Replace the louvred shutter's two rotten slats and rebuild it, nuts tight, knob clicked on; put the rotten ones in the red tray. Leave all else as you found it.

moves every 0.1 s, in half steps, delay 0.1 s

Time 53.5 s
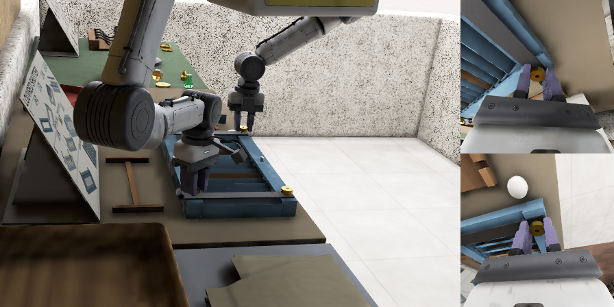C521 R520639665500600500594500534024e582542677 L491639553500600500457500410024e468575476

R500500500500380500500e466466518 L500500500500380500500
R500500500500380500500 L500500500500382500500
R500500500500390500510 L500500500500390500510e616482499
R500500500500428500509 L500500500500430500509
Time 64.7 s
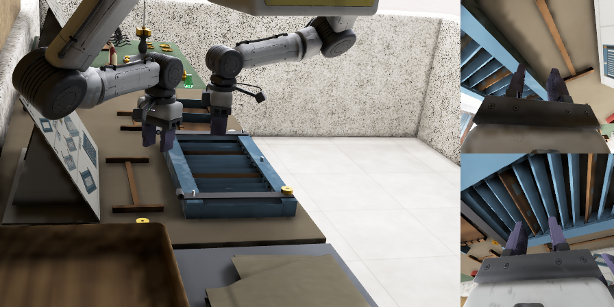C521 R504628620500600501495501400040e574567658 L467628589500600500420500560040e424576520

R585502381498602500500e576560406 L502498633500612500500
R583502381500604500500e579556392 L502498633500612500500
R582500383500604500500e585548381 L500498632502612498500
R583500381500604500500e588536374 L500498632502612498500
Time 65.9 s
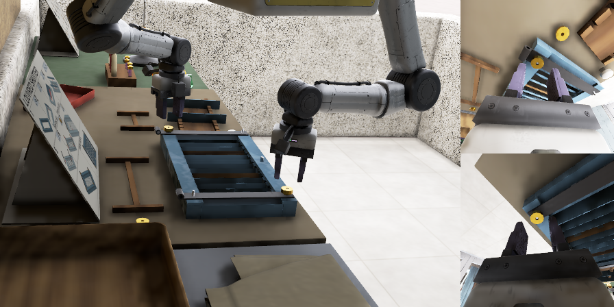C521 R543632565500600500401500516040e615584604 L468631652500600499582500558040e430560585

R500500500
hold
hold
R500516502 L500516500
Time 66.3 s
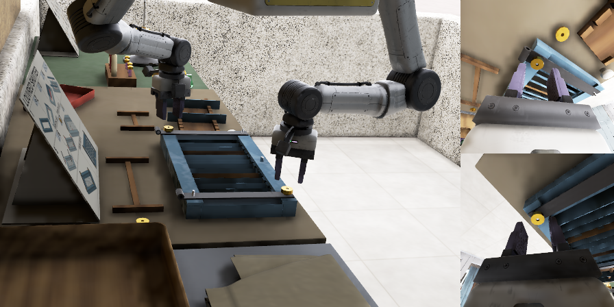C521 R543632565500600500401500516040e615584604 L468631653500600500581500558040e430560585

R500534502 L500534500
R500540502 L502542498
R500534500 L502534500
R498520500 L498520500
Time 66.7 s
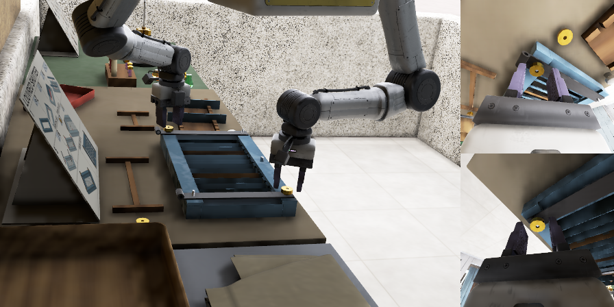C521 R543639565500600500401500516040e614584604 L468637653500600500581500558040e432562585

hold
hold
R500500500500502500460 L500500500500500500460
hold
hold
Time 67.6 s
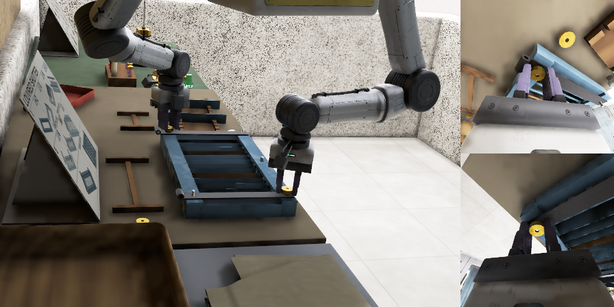C521 R543640565500600500401500517024e614584604 L468639652500600500581500558024e434563585

hold
R500498500500452500500e479504537 L502500500500452500500
R500498500500406500500 L502500500500406500500
R500498500498382500500e449506578 L500500500500382500500
R500498500498380500500 L500500500500380500500
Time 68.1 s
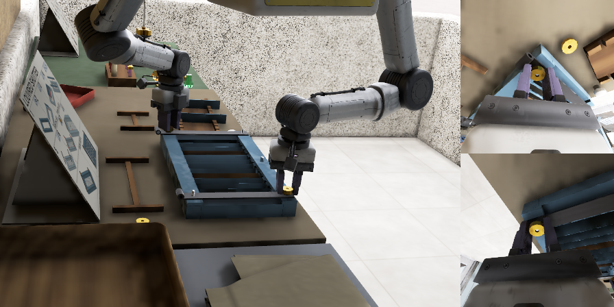C521 R543640565500600500401500486024e610585610 L468639652500600500560500580024e435565584

R500498500500380500500e438500574 L500500500500380500500
R500498500500380500500 L500500500502380500500
R500498500500380500500e427492566 L500500500502380500500
R502498500500382500500 L500500500500382500500
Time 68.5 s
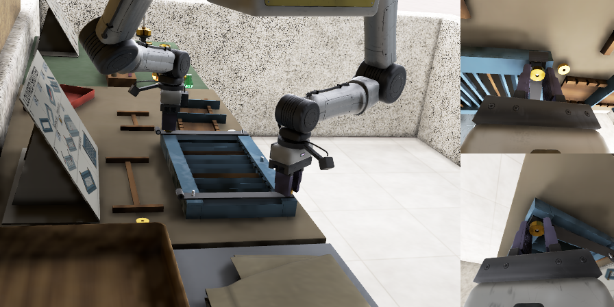C521 R543640565500600500446500416024e598585625 L468639652500600500479500598024e439570580

R502498500500382500500e416488558 L500500500500382498500
R502498500500382500500 L500500500502382498500
R502498500500380500500 L500500500500380500500
R502498500500380500500e449488525 L500500500500380500500
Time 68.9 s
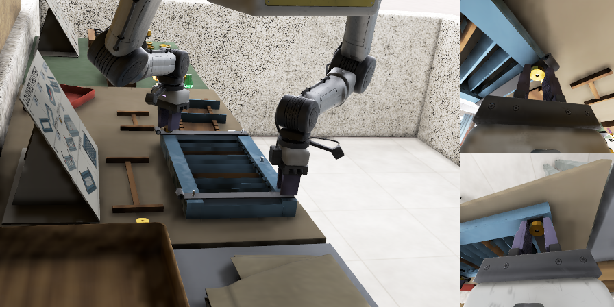C521 R543640565500600500527500404024e581583636 L468639652500600500413500550024e445575576

R500498500500382500500e480494509 L502500500500380500500
R500498500500382500500e496498501 L502500500500382500500
R500498500500382500500e504500499 L502500500500382500500
R500498500500380500500e509502498 L502500500500382500500
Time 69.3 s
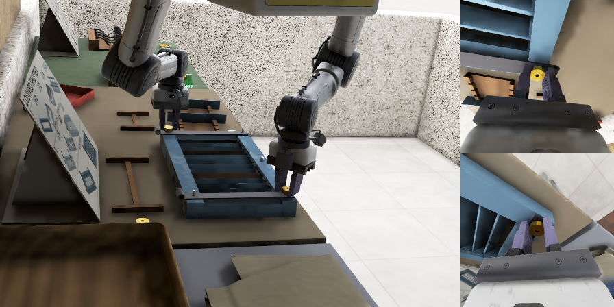C521 R543640565500600500590500456024e574581640 L467639652500600500405500467024e453580573

R500498502500380500500e504502499 L502500500500380500500
R500498502500380500500e498500502 L502500500500380500500
R500498502500382500500e493498503 L502500500500380498500
R498498502500382500500e493498503 L502500500500382498500
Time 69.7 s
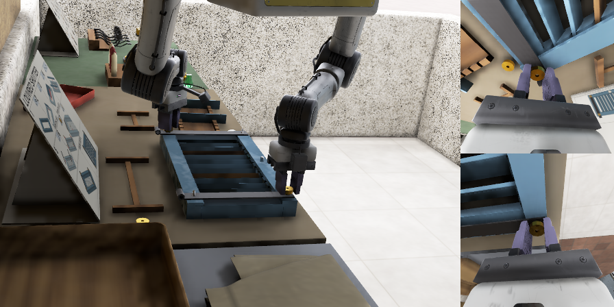C521 R543640565500600500592500538024e575581639 L467639652500600500462500408024e463583572

R498498500500380500500e496498501 L502500500500382500500
R498498500500380500500e496498501 L502500500500382500500e536502501
R498498500500380500500e500500500 L502500500500382500500e514500501
R498498500500382500500e504502499 L502500500500382500500e502502500
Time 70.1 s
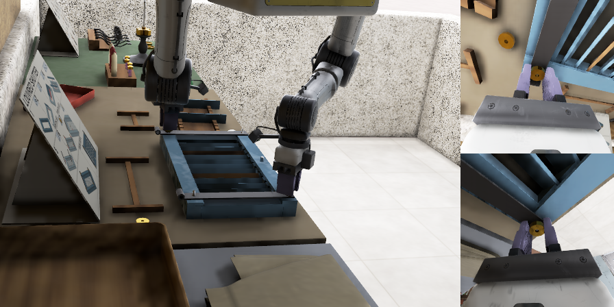C521 R543640565500600500533500595024e574581640 L467639652500600500544500410024e473584571

R498498500500382500500e489498504 L502500500500382500500e506500501
R498498500500388500510 L502500500500388500510e508500499
R498498500500428500509 L502500500500428500509
R498498500500472500500 L502500500500470500500
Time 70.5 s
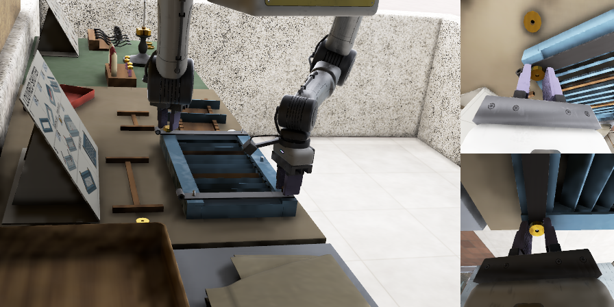C521 R543640565500600500452500588024e570580641 L467639652500600500596500471024e474584572

hold
R500500500500500500500
hold
R500500500500508500500 L500500500500510500500
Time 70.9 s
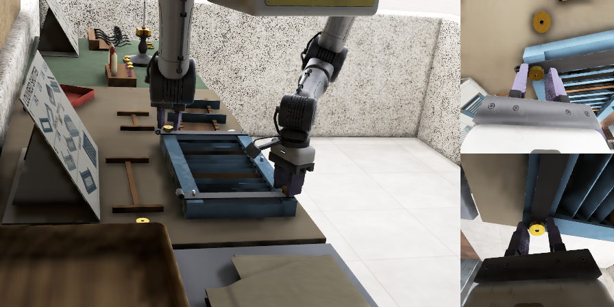C521 R543640565500600500442500581033e567579642 L468639652500600500599500484033e475584572

R500500500500548500500 L500500500500548500500
R500500498500590500500e585520471 L500500502500590500500e456498498
R502500498500614500500 L500500500500614500500
R502500500500618500500 L500500500500618500500
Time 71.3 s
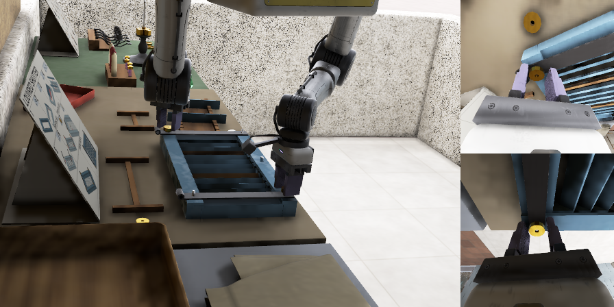C521 R543640565500600500470500595033e575581639 L468639653500600500589500454033e470584572

R500500502500620500500 L500500500500618498500e445490502
R500500500500620500500 L500500502500620498500
R500500500500618500500 L498500500500618500500
R500500500502618500500 L500500500500618500500
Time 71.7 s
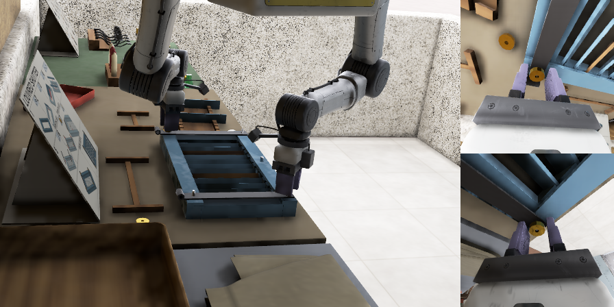C521 R543640565501600499552500586033e593584629 L468639653500600500524500403033e459582572

R502500500502618500500 L500498500500618500500
R500500498502618500500 L500498500500620500500e453478514
R500500500500618500500 L500500500500620500500
R500500500500618500500 L498500500500618500500
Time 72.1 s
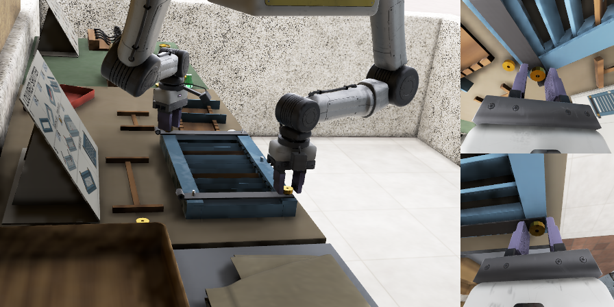C521 R543640565500600500598500519033e607585615 L468639652500600500444500417033e450578574

R500500500500618500500 L500500500498618500500
R500500498502618500500 L500500500498618500500
R498500500502620500500 L500500502500620500500
R498500500500618500500 L498500500500618500500
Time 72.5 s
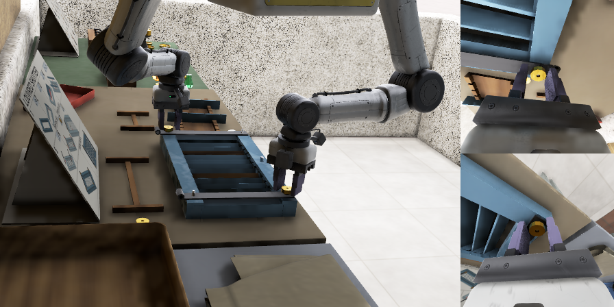C521 R543640565500600500579499439033e617583599 L468639653500600500401500487033e443574577

R500500500500618500500 L500498500500618500500e468472519
R500500500502618500500 L502498500500618500500
R500500500502618500500 L500500500500618500500
R500500498500618500500 L500500500498618500500
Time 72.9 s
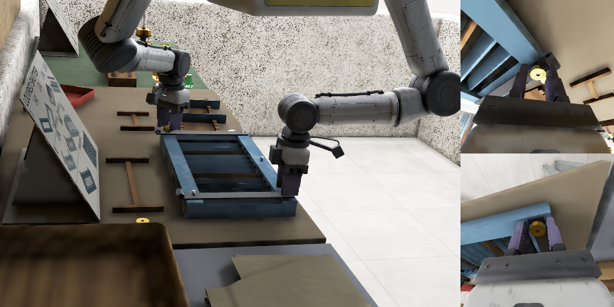C521 R543640565500600500506500400033e622580581 L468639653500600501425499566033e437568581

R500500500500618500500 L500500500500620500500
R500498500500618500500e492468401 L500498502500620500500
R500498500502618500500 L498500500500618500500
R500500500502618500500 L500500500500618500500
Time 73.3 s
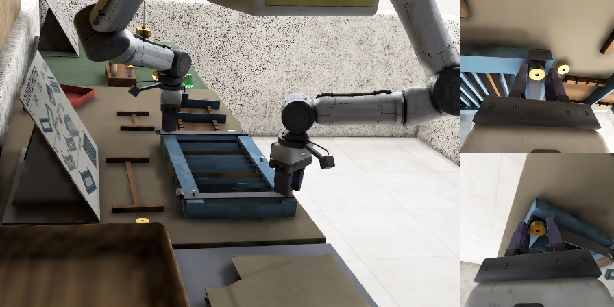C521 R543640565500600499422500437033e621572555 L468639653500600500510500600033e433562585

R500500500500618500500 L500500500500620500500
R498500498500610500488e456456407 L500500500500612500488e490472521
R500500500500572500500 L500498500500572500500
L500498500500528500500
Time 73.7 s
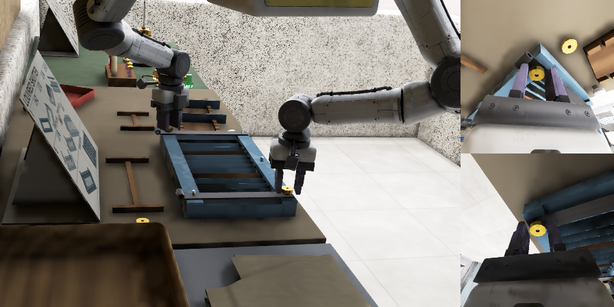C521 R543640565500600500400500504033e615565539 L468639652500600500573500568033e431558588

L502500500
hold
hold
hold
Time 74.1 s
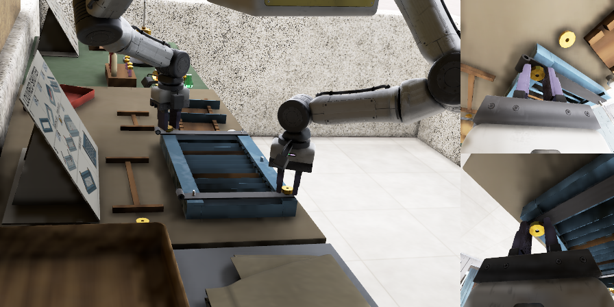C521 R543640565500600500401500516025e614563536 L467639652500600500581500558025e431557589

hold
R500498500500454500500 L502500500500454500500
R500498500502406500500 L502500500500406500500
R500498500502382500500 L502500500500382500500
R500498500500380500500e535544610 L502500502500380498500
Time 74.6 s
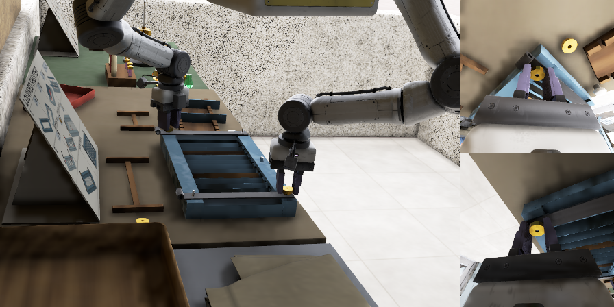C521 R543640565500600500401500485025e617567544 L467639652500600500560500580024e431559587

R500498500500380500500 L502500502500380498500
R500498500500380500500 L502500502500380498500
R500498500500380500500 L502500502500380500500
R500498502500382500500 L502500502500380500500e517522485
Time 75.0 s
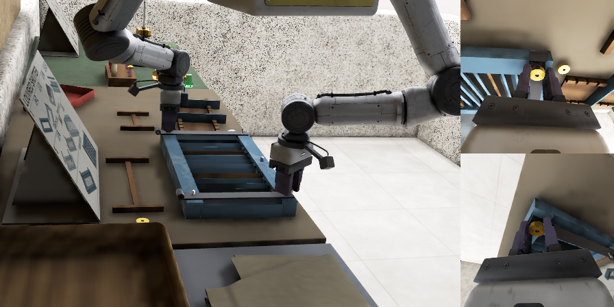C521 R543640565500600500455500411025e623577570 L468639652500600500469500595024e435566583

R500498502500382500500 L502500502500380500500
R500498502500380500500 L502500502500380498500
R500498502500380500500 L502500502502380498500
R500498502500382500500e470518596 L502500502502380500500
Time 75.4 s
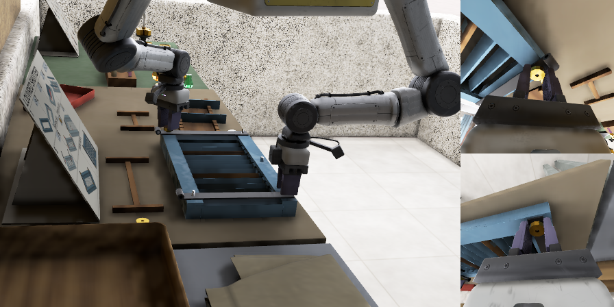C521 R543640565500600500527500404025e621581585 L468639652500600500413500550024e438569580

R500498502500382500500 L502500502500380500500
R500498502500380500500 L502500502500380498500
R500498502500380500500 L502500502500380498500e531522485
R500498502500382500500 L502500502500380498500
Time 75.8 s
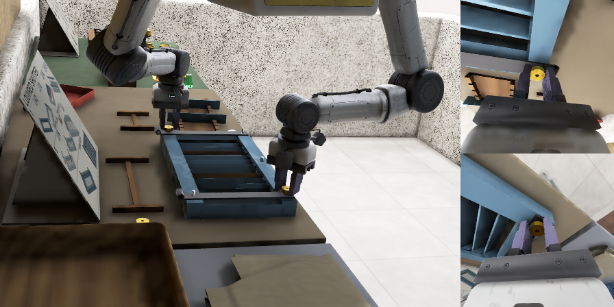C521 R543640565500600500590500456025e614584604 L468639652500600500405500468024e445575576

R500498502500382500500 L502500502500380500500
R500498502500382500500 L502500502500380500500
R500498502500380500500 L502500502500380500500
R500498502500380500500 L502500502500382500500e543518490
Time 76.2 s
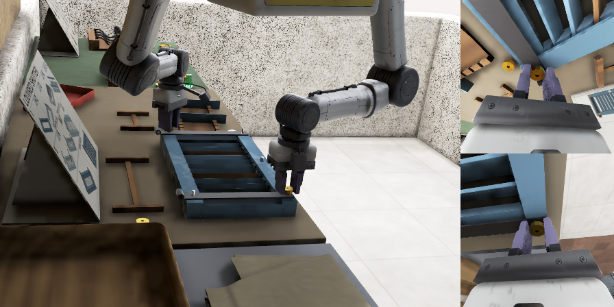C521 R543640565500600500592500538025e604585619 L468639652500600500462500408024e452579574

R500498502500382500500 L502500502502380500500
R500498500500382500500 L502500502502380500500
R500498500500382500500 L502500502502380498500e550510493
R500498500498380500500 L502500500500380498500
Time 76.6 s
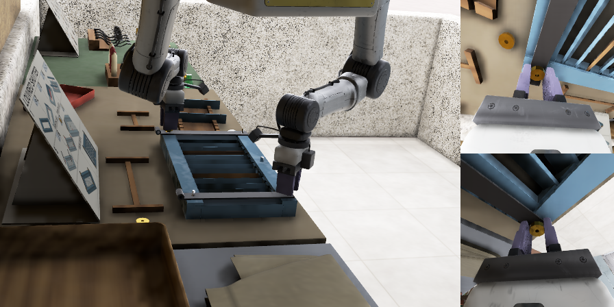C521 R543640565500600500533500594025e590584631 L468639652500600500544500410024e462583572

R500498500498380500500 L502500500500380500500
R500498500500390500510 L502500500500390500510e549504501
R500498500500428500509 L502500500500428500509
L502500500500470500500
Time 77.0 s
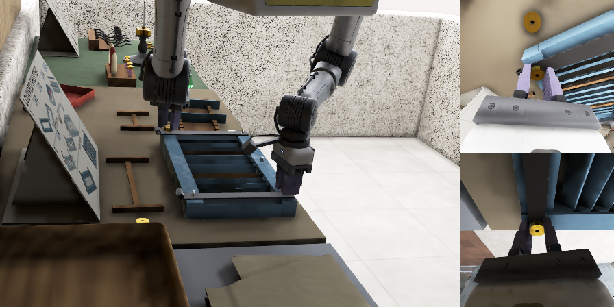C521 R543640565500600500453500588025e570580641 L468639652500600500596500471024e472584571

R500498500500496500500
hold
hold
R498500500500508500500 L498500500500508500500
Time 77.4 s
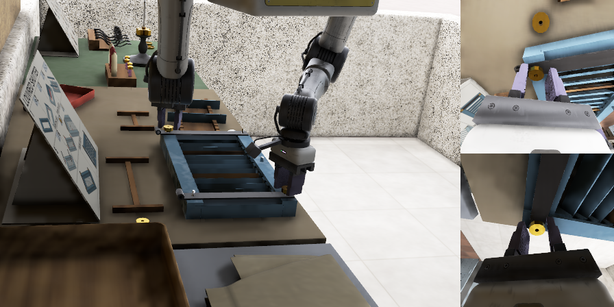C521 R543640565500600500442500581034e567579642 L468639653500600500599500484033e474584572

R500500500500548500500 L500500500500548500500
R500500500500590500500 L500500500500590500500
R502500498500614500500 L500500500500614500500e445496500
R500500500500618500500 L500500500500618500500
